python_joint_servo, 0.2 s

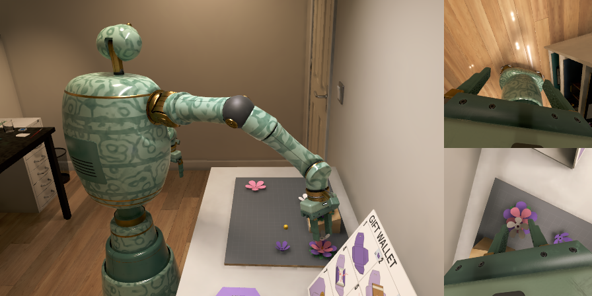R joints 47 108 -98 74 126 -47 84, 110 -774 891, -7 -19 -98, -92 40 -1, 42. L joints 13 -3 -19 95 46 -129 66, 393 120 754, 0 0 -100, 0 -100 0, 110. Torso joints 354. Base. Camera -833 -1096 1611, 74 54 -40, 57 -82 -5
right.servo_j([0.826, 1.889, -1.713, 1.283, 2.206, -0.815, 1.473])
right.gripper.move(0.042)
left.servo_j([0.226, -0.050, -0.339, 1.661, 0.797, -2.243, 1.144])
left.gripper.move(0.110)
torso.move(0.354)
base.move(0.000, 0.000, 0.000)

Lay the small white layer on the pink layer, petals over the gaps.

right.servo_j([0.839, 1.857, -1.764, 1.242, 2.236, -0.780, 1.429])
right.gripper.move(0.041)
